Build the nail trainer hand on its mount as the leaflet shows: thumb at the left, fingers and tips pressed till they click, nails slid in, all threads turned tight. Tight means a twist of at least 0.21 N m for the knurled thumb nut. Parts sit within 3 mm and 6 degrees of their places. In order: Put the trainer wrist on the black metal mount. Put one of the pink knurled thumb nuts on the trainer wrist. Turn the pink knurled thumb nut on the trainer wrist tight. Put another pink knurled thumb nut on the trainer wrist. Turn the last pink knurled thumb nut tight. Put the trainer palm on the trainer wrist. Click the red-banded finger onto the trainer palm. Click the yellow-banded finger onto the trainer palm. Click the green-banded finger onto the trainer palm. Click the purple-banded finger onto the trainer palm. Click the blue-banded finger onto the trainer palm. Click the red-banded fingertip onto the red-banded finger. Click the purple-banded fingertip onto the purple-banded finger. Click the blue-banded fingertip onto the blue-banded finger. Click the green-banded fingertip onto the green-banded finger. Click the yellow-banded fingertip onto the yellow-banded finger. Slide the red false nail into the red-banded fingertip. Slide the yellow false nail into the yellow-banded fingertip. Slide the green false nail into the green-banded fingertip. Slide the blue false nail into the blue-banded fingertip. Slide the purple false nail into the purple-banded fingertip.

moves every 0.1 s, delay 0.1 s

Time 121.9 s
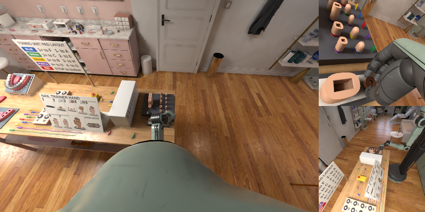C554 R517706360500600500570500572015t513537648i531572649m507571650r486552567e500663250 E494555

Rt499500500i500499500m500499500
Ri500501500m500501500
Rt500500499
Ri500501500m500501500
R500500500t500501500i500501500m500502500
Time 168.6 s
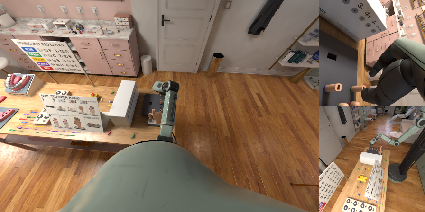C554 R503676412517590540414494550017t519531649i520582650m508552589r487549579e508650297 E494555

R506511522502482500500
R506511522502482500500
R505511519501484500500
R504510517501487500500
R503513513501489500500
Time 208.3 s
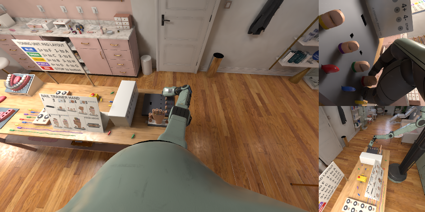C554 R518703429496582557400492505012t520533648i521578650m508552590r487549579e526623324 E494555

Rt500504500i500497500
R500500500t500506500i500500499
Rt500506500i500501500
Rt500503499i500495499
Rt502514495i503481495m500500497r500500498
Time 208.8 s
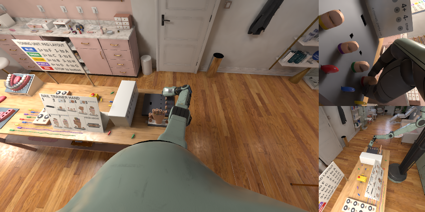C554 R518703429496582557400492505006t519539649i521576650m508552590r487549579e526624324 E494555

Rt503526490i505469488m500499496r500500496
Rt504533486i507465484m500500496
R500493500m500500496r500500497
R500484499500501500500t504533486m500500496r500500497
R500479498500502500500m500500496r500500497
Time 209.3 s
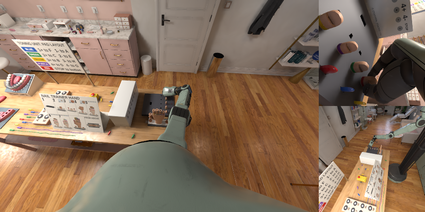C554 R518702429496582557400492505003t519540648i521573650m508552585r487549575e526625323 E494555

R498480496500504500500m500500496r500500497
R497482495500507500500m500500496r500501497
R497483494500508500500
R496482492500509500500t505533486m500501497r500501497
R493482489500511500500
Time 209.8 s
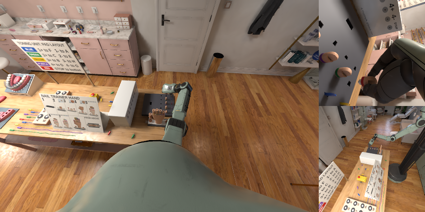C554 R517691427502582557401492515003t519540648i521573650m508552579r487550571e521637312 E494555

R491482487501513500500
R489481485501514500500m500501499r500502499
R486481483500515500500
R483482481500517500500
R482483479500518500500
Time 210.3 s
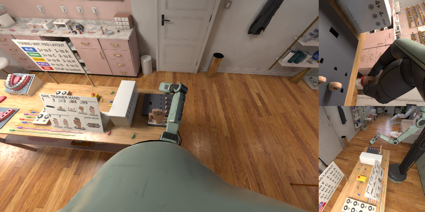C554 R513680419516582555408492539004t519540648i521573650m508554576r487552568e513649298 E494555

R480483478500518500500
R479485477500518500500
R478487476500518500500
R478489476500518499500
R478490476500518499500
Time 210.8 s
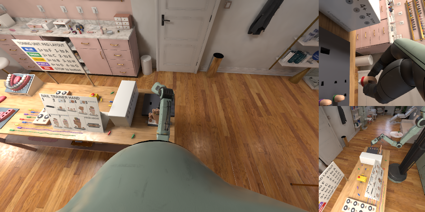C554 R503671406533582547427491568004t519540648i521573650m508554576r487552568e503657282 E494555

R478491475500518500500
R478492474500518500500
R479494474499518500500
R480495473499518500500
R481495472500518499500
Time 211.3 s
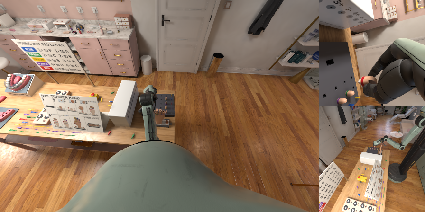C554 R492666391547582533455491589004t519540648i521573650m508554576r487552568e496660273 E494555

R483496471499518499500
R485497470499518500500
R488499470499518500500
R492501469499518499500
R496504471498515499500
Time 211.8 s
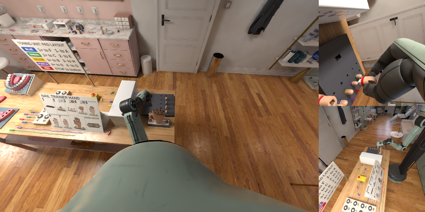C554 R484664374556582515487490599004t519540648i521573650m508554576r487552568e491661268 E494555

R500509475498511500500
R503515483498507500500
R502519492
R501516498
R500508500
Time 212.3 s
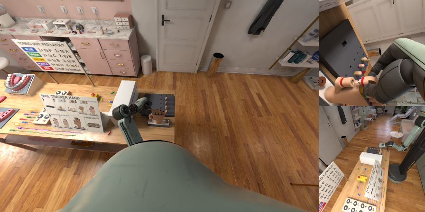C554 R483670362558582504505491599004t519540648i521573650m508554576r487552568e491662263 E494555

hold
hold
hold
R500501501500504501500
R500502502499507502500
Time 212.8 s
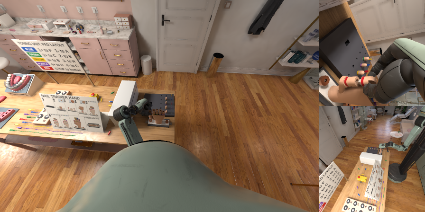C554 R483672362558582503506492600004t519540648i521573650m508554576r487552568e491662262 E494555

R499503502
R499504501
R499504500500500499500
R498504500500500498500
R497504500500500497500
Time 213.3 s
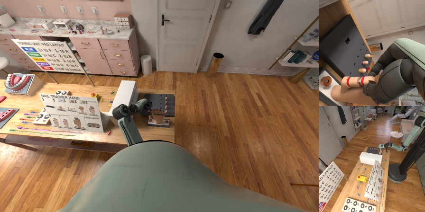C554 R483674363557582499512493599004t519540648i521573650m508554576r487552568e490661265 E494555

R497505500500500497500
R498504500t507533486
hold
hold
R501504500
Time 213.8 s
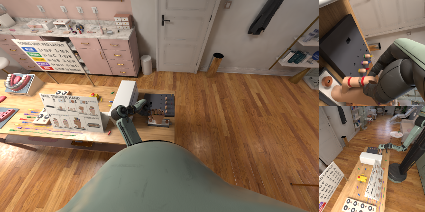C554 R482674363560580499511492599004t519540648i521573650m508554576r487552568e489661265 E494555

R500505500501500500500
R500506500
R500507499501501500500
R501508499
R501510500
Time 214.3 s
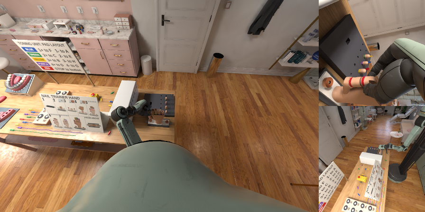C554 R482676363560580501512490599004t519541648i521573650m508554576r487552568e490661264 E494555

R501512500499501500500
R501512500
R501510500499501500500
Rt506532486
R502505499499499500500
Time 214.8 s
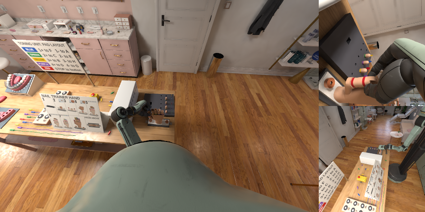C554 R481677363560580500514489598004t517541648i521573650m508554576r487552568e489661265 E494555

R503501499499498501500
R505497499498499503500
R506495499497499504500
R504496499498499503500
hold
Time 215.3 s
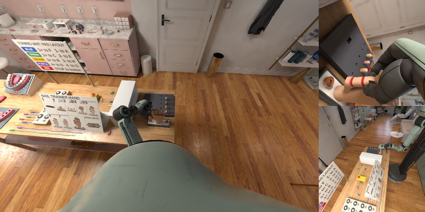C554 R483676362557582499512493599004t518540648i521573650m508554576r487552568e490661264 E494555

R500499500
hold
hold
hold
R500500500t503525491i505474490
Rt501509498i502491498
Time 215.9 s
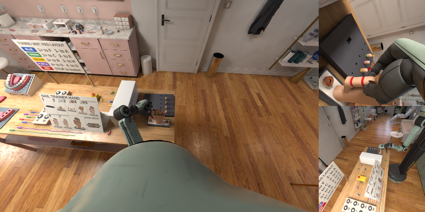C554 R483676362556583499512493599004t518540648i521573650m508554576r487552568e491661263 E494555

Rt500499500i499500500
Ri499500500
R500501500t500500499i499500499
Rt500500499i499500499
Rt500498500i499503500
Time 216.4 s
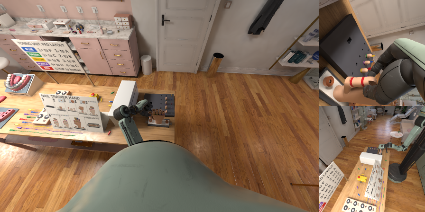C554 R483676362556583499512493599008t518538648i521575650m508554576r487552568e491661264 E494555

Rt501493500i499507500m500499503r500498503
Rt501492501i499508500m500499504r500499506
Rt501495501i500504500m500499509r500499506
Rm500500506r500499506
Ri500499500m500501505r500498505
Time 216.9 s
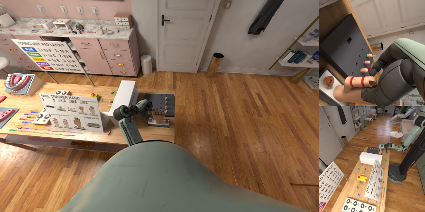C554 R483676362556583499512493599019t519530649i520583650m508553583r487550574e491661264 E494555

R500498500m500500503r500498505
R500488500m500500503
R499479501
R496478506500497501500m500500502
R493482512500493502500
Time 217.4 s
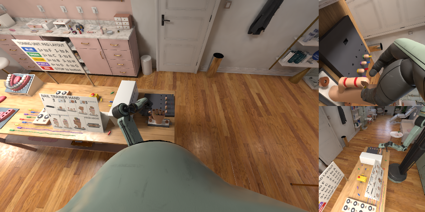C554 R483670363556583500511493599018t519530649i520582650m508553588r487548580e490661265 E494555

R492488518500489503500m500499502
R493493522500485504500
R498499524500482505500
R502503524500481505500
R508506522500482505500
